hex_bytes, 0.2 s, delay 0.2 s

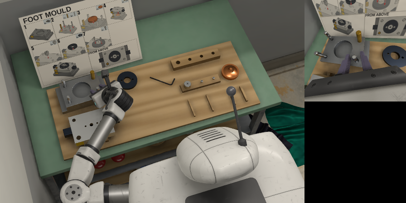R -198 1606 931, -45 68 58, 79 0 61, 30. Base. Camera 1684, 0 88 48, 100 -1 0

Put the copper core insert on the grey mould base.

8D282A7197EA7FF8135D2800800800
